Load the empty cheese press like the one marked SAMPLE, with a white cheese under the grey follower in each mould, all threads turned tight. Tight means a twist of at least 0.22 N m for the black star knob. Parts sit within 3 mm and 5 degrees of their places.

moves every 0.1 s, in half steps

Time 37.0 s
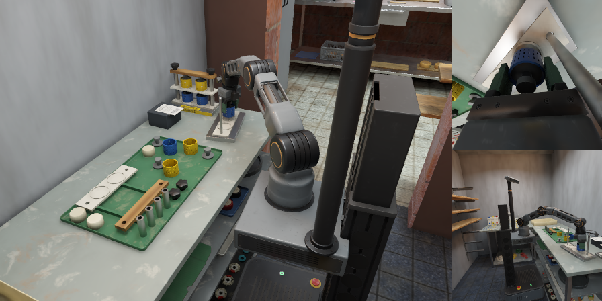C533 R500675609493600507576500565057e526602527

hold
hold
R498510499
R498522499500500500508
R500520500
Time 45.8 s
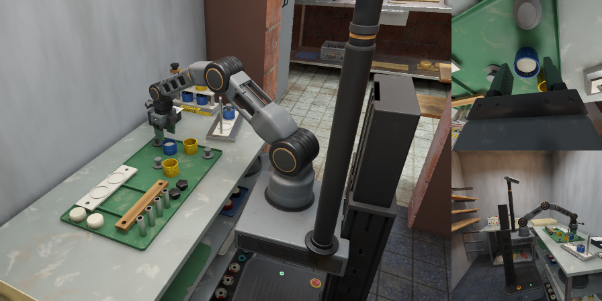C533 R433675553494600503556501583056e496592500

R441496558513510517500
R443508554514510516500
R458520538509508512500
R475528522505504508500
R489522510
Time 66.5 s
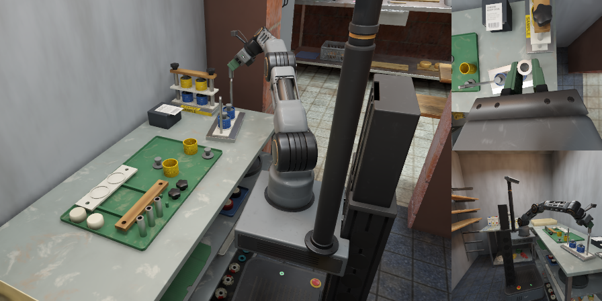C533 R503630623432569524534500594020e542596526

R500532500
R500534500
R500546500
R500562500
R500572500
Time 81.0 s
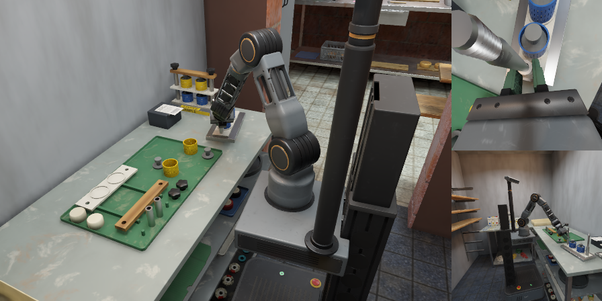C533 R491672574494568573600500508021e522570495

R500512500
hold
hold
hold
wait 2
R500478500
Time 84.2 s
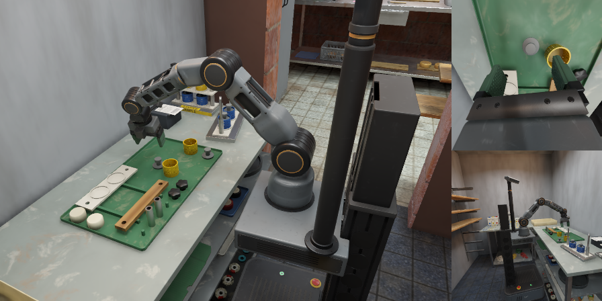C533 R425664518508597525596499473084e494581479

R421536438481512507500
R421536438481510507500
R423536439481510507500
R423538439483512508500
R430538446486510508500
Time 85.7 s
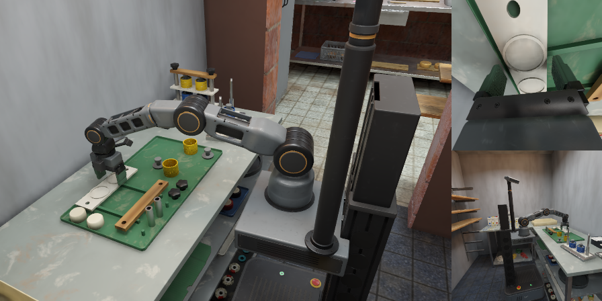C533 R394686493500600500591500458084e473613475

R501526503
R502512501
hold
hold
hold
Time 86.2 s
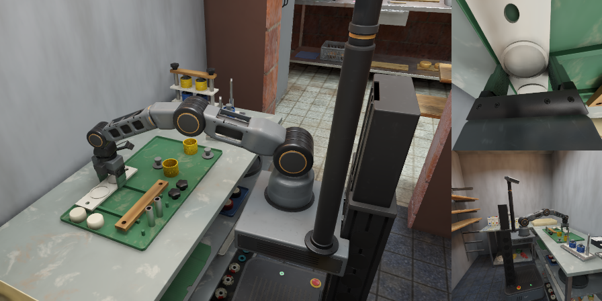C533 R394689493500600500591500458071e473614475

hold
hold
R500478500
R502458504500496500500
R513444513500486500500
R527442526500476500500
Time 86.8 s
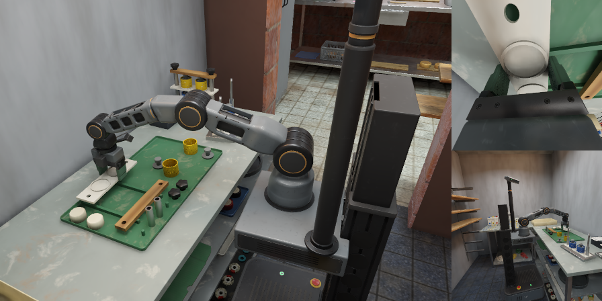C533 R396680495500600500594500465071e475609476

R544442543500460500500
R561450558498446499500
R566454564498438499500
R568456565500438500500
R569456563501438498500
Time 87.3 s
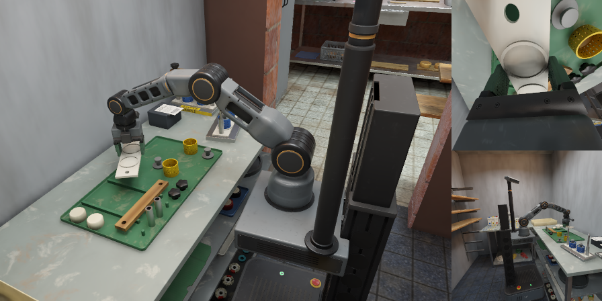C533 R413667511500600499599500517071e486591482

R568456565501438498500
R566454564500438500500
R568454565500438500500
R568456565501436498500
R565456566501436498500
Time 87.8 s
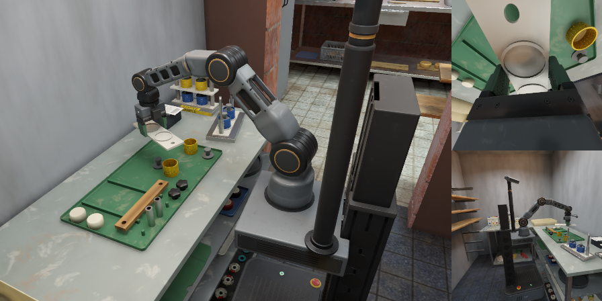C533 R431655529500600500571500570071e499580487

R566456564500438500500
R568456565500438500500
R566456564501438498500
R566456564501438498500
R566456564500438500500
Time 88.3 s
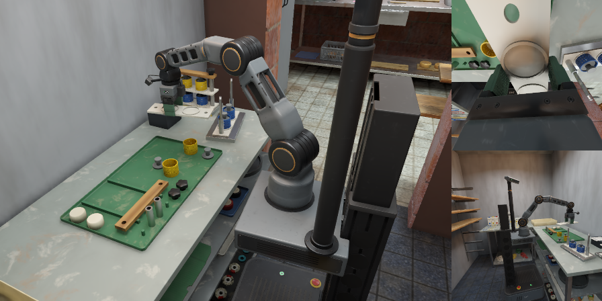C533 R449643547500600500520500598071e510574491

R566458564500436500500
R567466567501434498500
R571474569501434498500
R572484570501432498500
R572492570500432500500
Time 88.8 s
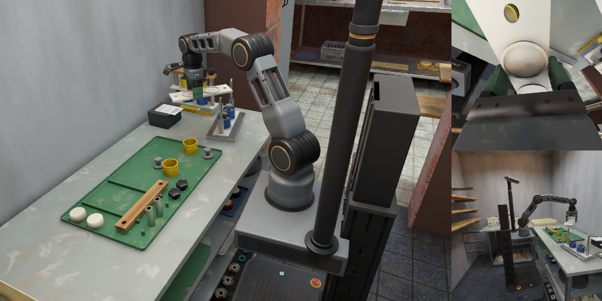C533 R469636566501600500458500591071e517574497

R573496573500430500500
R574496571501430498500
R574494571501430498500
R572496570500432500500
R565500563500438500500
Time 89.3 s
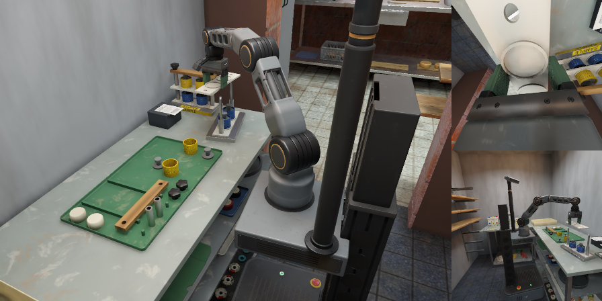C533 R489635586500600500412500547071e523579508

R555504552503448499500
R537514535503464499500
R521524522500478500500
R508520510500490500500
R502510501
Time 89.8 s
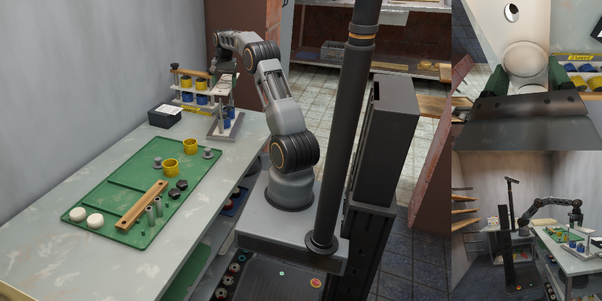C533 R496639593500600500403500524071e526583514

hold
R500498500
hold
hold
R498512499
R498526499501500498500
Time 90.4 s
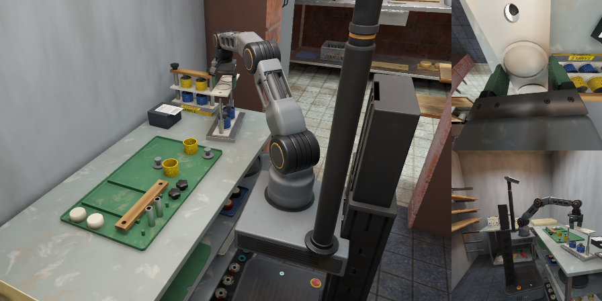C533 R496640593500600500403500524071e526583514

R499532497
R501534498
R500546500
R500560500
R500570500
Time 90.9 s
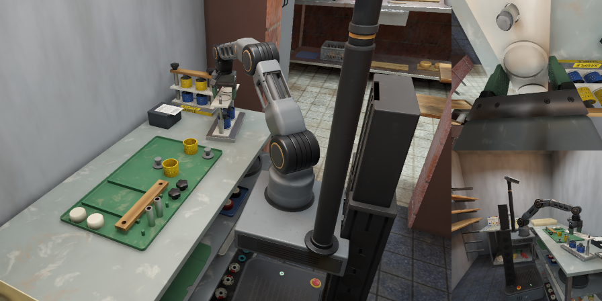C533 R496654592501600500403501524071e525585515

R500572500
R500564500
R500550500500500500510
R500528500500500500507
R500512500
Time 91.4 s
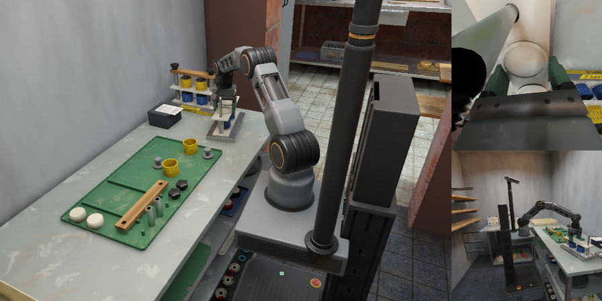C533 R496668593501600500403501524071e524589518

hold
hold
hold
hold
hold
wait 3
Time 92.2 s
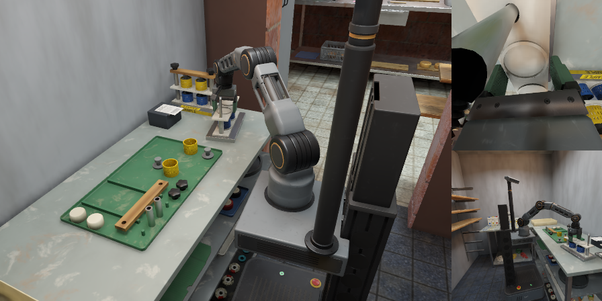C533 R496668592501600500403501524078e524589518

R500476500
R498450499
R491424488
R482410475500500500482
R476404467500502500500
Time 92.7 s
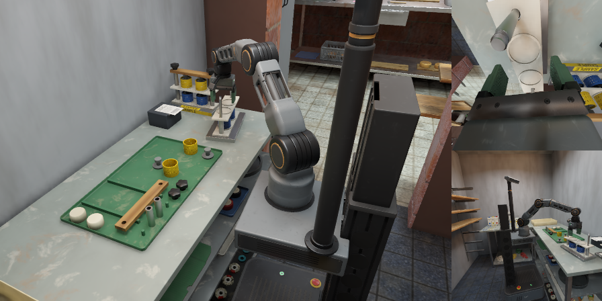C533 R494653590501600501403501524078e524583513

R471410459
R466430451
R460454443498502499500
R449478429
R441494417500504500500
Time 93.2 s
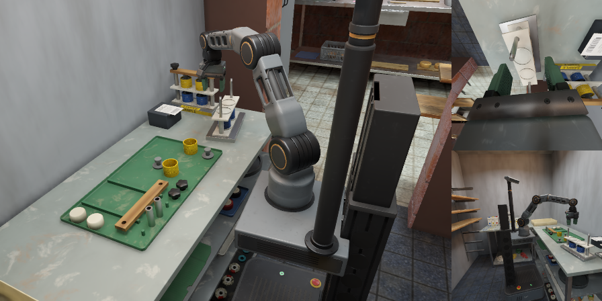C533 R483637575501600500403501525060e523574501

R439508411
R441518412499502502500
R440526414499502502500
R440528414500504500500
R440528414498504499500
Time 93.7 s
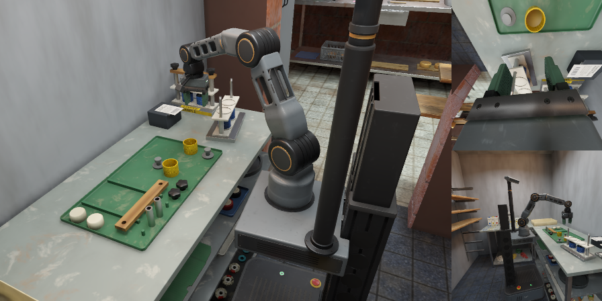C533 R467642551501600501404501528060e520568489

R440528414
R440528414499502502500
R440528414499504502500
R440528414
R439528416500502500500
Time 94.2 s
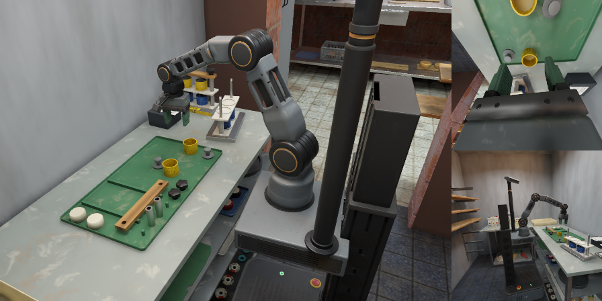C533 R450649527501600500405501531060e514568482

R440528414500504500500
R442528415499504502500
R442530415
R439528416499502502500
R440528414500504500500
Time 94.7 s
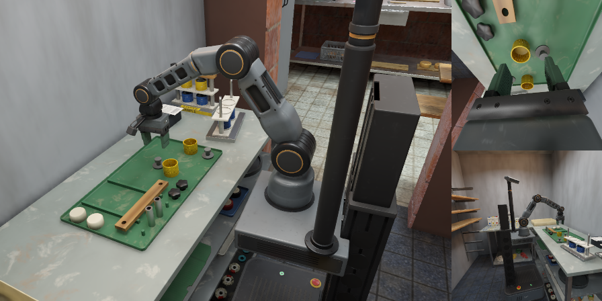C533 R434657503501600501406501534060e505571475

R442528415
R442528415499502502500
R439528416499504502500
R439528416
R440530414499502502500
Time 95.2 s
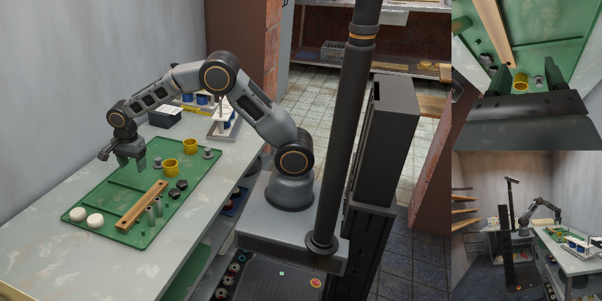C533 R417665480501600501407500537060e493579467

R442528415499502502500
R442528415500504500500
R440528414
R441528417499502502500
R444530423499502502500
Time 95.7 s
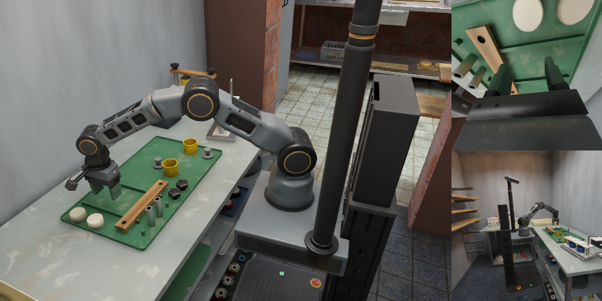C533 R401673456501600501408500539060e480594457

R452532433499502502500
R467534454499502502500
R482534475
R492524490
R498510499
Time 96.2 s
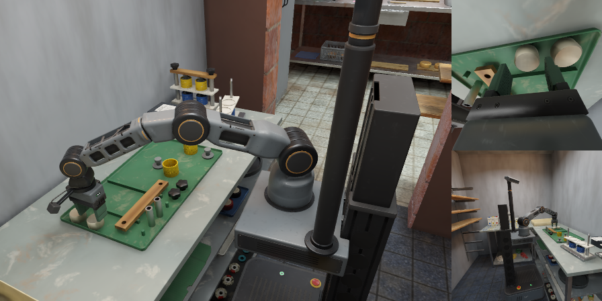C533 R393682444500600501409500541060e474607452

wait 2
R500500500
hold
R500502500
R499510502
R501520503498502499500
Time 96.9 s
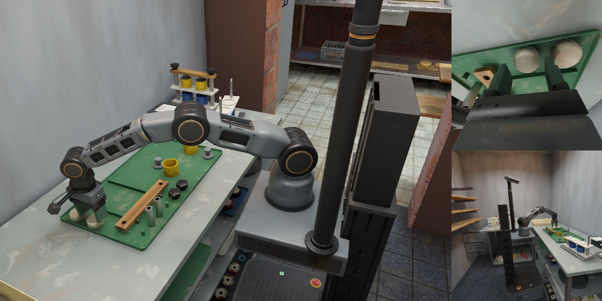C533 R393683445500600500409500540060e474607452

R502524501
R500522500500500500486
R498516499
R500508500
R500504500
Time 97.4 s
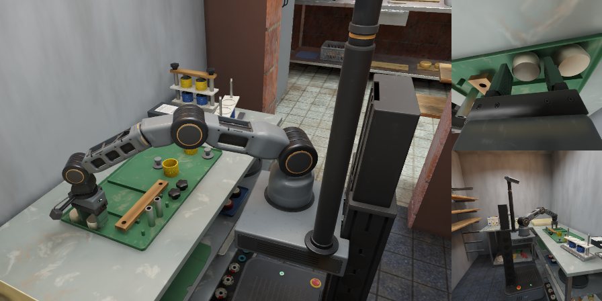C533 R393688445500600500409500541053e473609452

hold
hold
hold
hold
R502480501
R502460504
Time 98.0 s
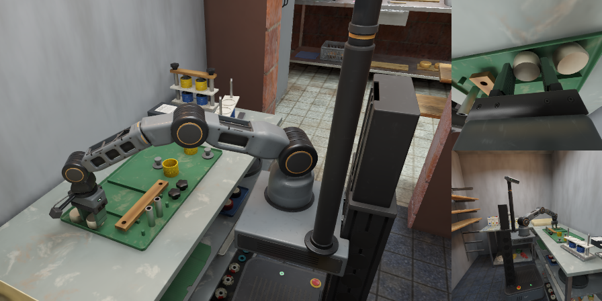C533 R394685445500600500409500541048e473609452

R509450515
R522456530
R540466550
R554478568
R562484580
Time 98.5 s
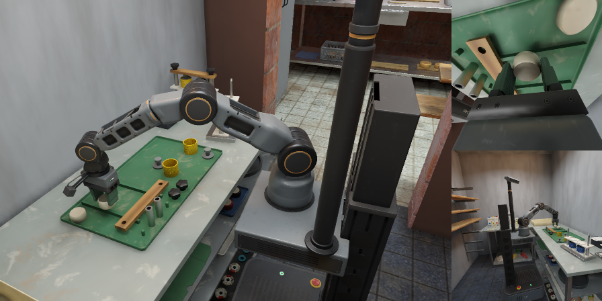C533 R403676458500600500409500541048e480594457

R562486582
R563488581
R563488581
R562488582
R562486582
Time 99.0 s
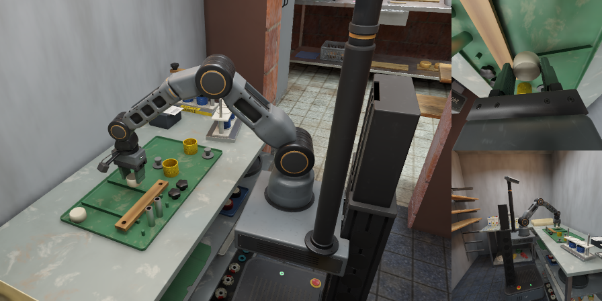C533 R419673478500600500409500541048e492580467

R562486580
R562488580
R563488581
R562488580
R556490574
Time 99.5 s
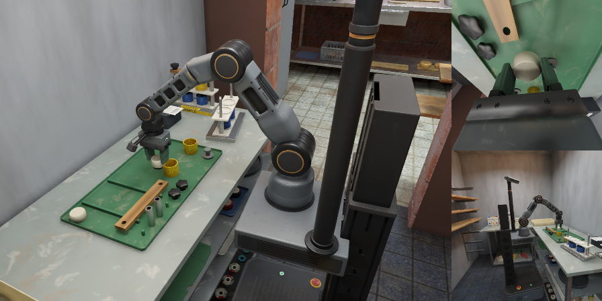C533 R438669502500600500409500541048e502573475

R548498564
R532512543
R519522523
R508518510
R502508504
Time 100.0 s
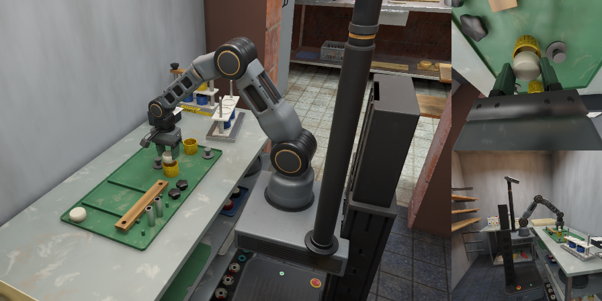C533 R444673511500600500409500541048e505573480

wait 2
R500500500
hold
R500502500
R500512500
R500524500
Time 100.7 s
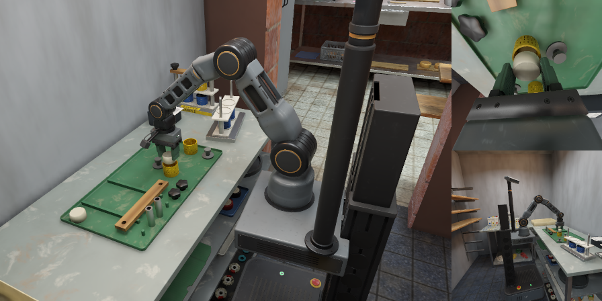C533 R444674511500600500409500541048e504573480

R500530500
R500528500500500500508
R500520500
R500510500
hold
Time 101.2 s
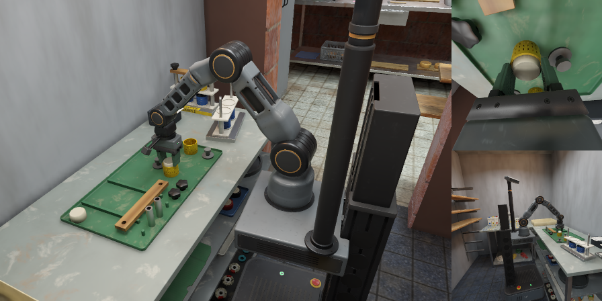C533 R444680511500600500409500541053e502576482

hold
hold
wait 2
R495484504500504500500
R488470512497510501500
R473472526493524503500
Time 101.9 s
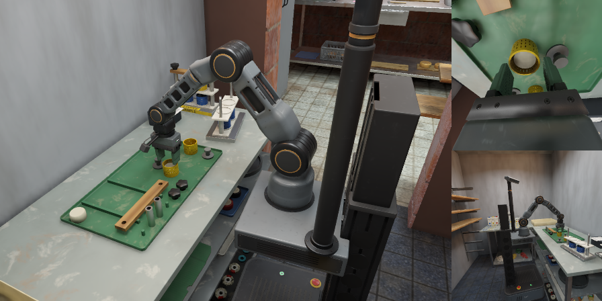C533 R443677512500600499410500544056e502575482

R455482538492538505484
R448496543491544506500
R452508541491540506500
R468520530494528506500
R482528517498516503500
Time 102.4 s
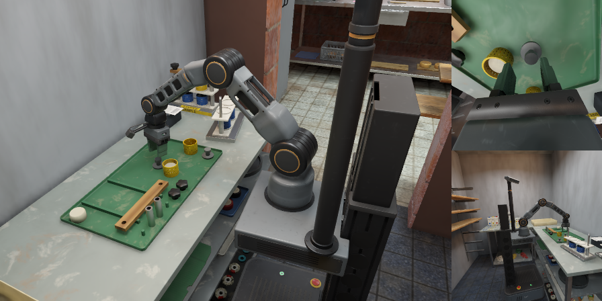C533 R431677522494600493430501572042e496583489

R493522507
R496512502
hold
hold
hold
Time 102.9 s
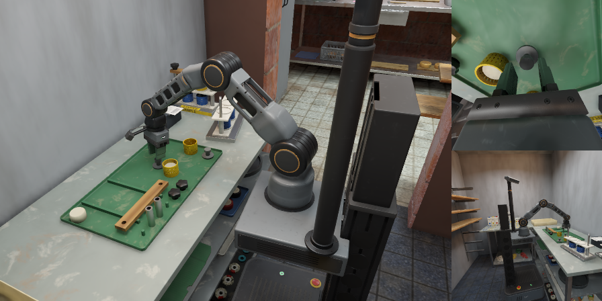C533 R430680523493599493432501574040e495585490

R501512498500502500500
R501524498
R500530500
R500528500502500501484
R500518500
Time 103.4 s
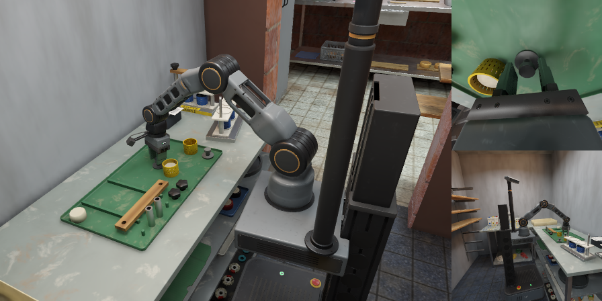C533 R430687523493600493433500574040e493587491

R500508500
R500504500
R500502500
hold
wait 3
R500478500
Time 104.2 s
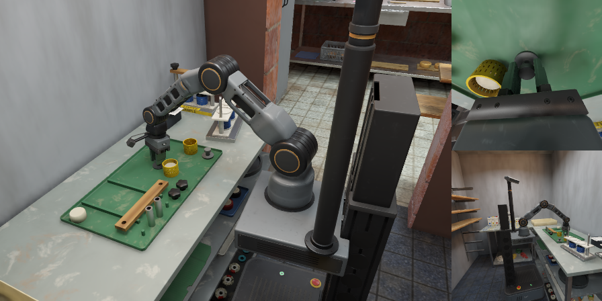C533 R430687523492600494433500574027e493588491

R500454500
R503434499
R508426495
R520438482
R536458468
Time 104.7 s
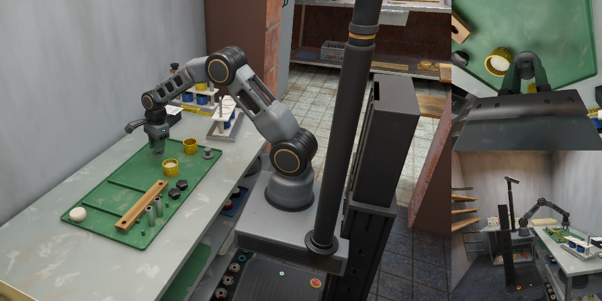C533 R432671521492599494433500574027e499579487

R548478456
R552494452
R542510462
R526522476
R511520490
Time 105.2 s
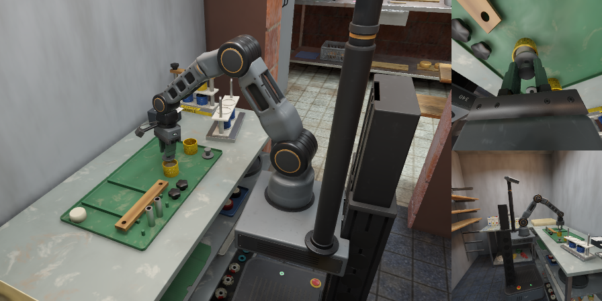C533 R444671511492599494433499574027e507571481

R504510498
R500504500
hold
hold
hold
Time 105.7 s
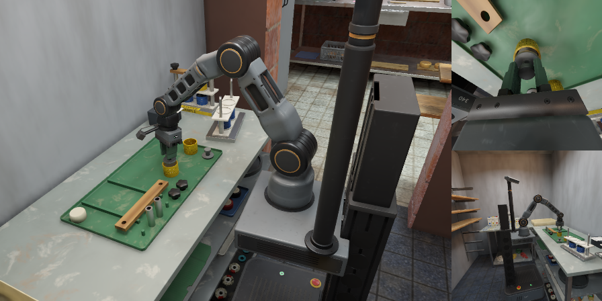C533 R444672511492600494433500574027e507572481

R502510501
R502520501
R502526501
R500524500500500500540
R500516500500500500540
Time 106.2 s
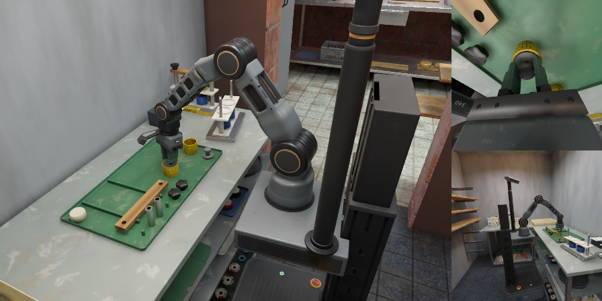C533 R444678511493600493433500574027e505573482

R500508500500500500540
R500502500500500500540
R500500500500500500536
hold
hold
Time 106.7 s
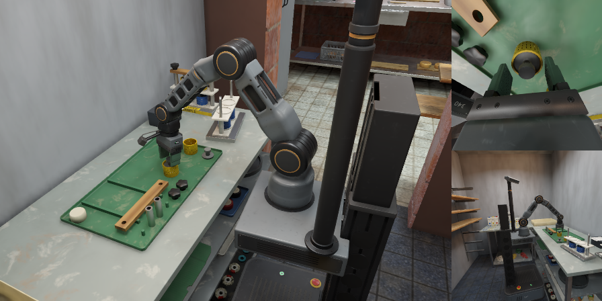C533 R444678511493600493433500574065e504574482

hold
hold
R498514499
R497526498500498500500
R498530499
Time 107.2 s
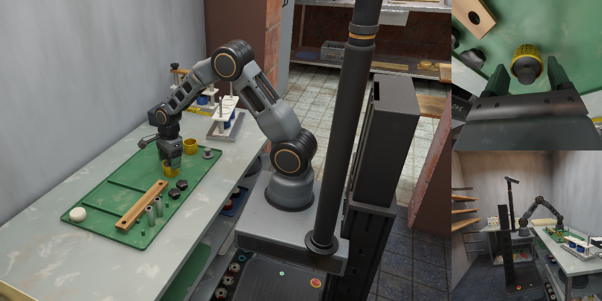C533 R444682510493600493432500574069e503575483

R500528500500500500485
R500520500
R500512500
hold
hold
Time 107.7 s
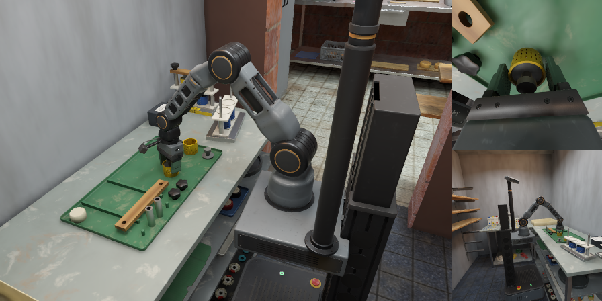C533 R444686510493600493433500574058e501577484

hold
hold
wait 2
R502478501
R502456504500502500500
R510440518500510500500
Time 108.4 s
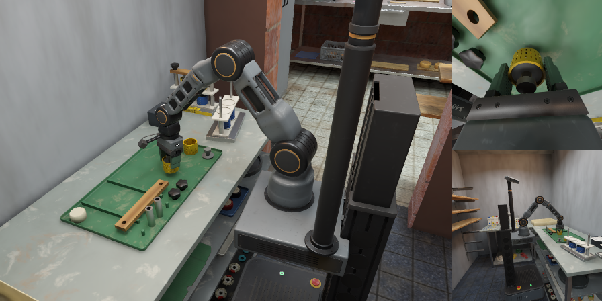C533 R444681511493600493433500574057e503575483

R520434536500520500500
R531434556500532500500
R539438571500540500500
R543442575500542500500
R544442578500542500500
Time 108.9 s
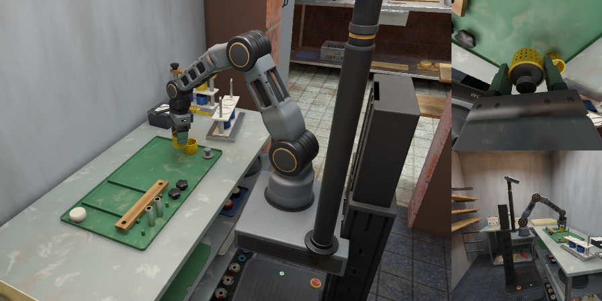C533 R454662529490599496462500593057e514569484

R544442578500542500500
R544444578501544498500
R545444576501544498500
R545442576500542500500
R543442575500542500500
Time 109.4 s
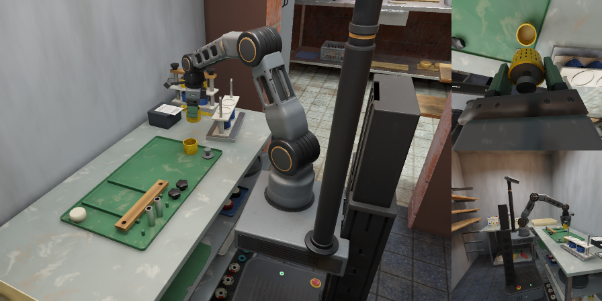C533 R466646550490599500503500600057e521567488

R544444578500544500500
R544444578500544500500
R545444576501542498500
R545450579501544498500
R546460582500546500500
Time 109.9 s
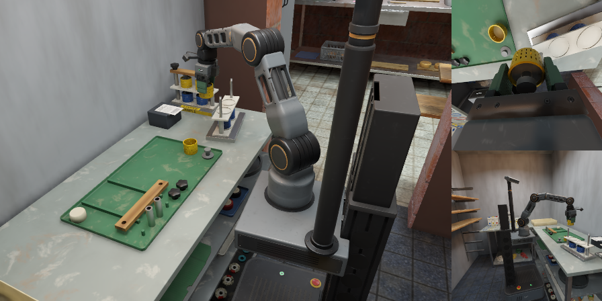C533 R478632572491600504544500590057e524570496

R548480586500548500500
R550502587500548500500
R548530583500546500500
R545550576503544499500
R543560575503542499500
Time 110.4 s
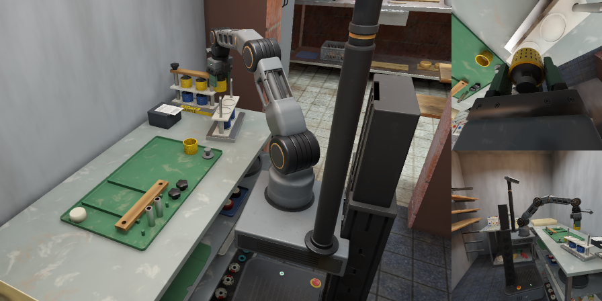C533 R491638595494600508579500562057e525581511

R541562572500540500500
R538562565500536500500
R530560554503530499500
R520550533503518499500
R508542517500510500500
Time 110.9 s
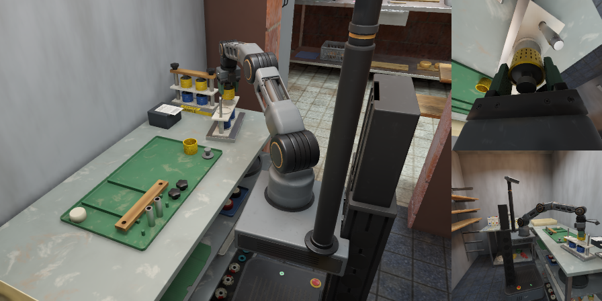C533 R500653609497600509592499539057e526595523

R501524505
hold
R500500500
hold
hold
R498510499
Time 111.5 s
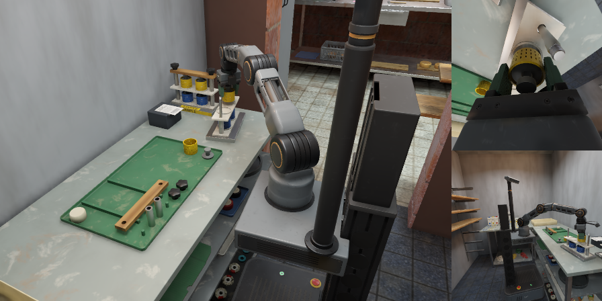C533 R500656609497600509593500538057e526597524

R498522499500500500507
R500520500
R500508500
R500502500
hold
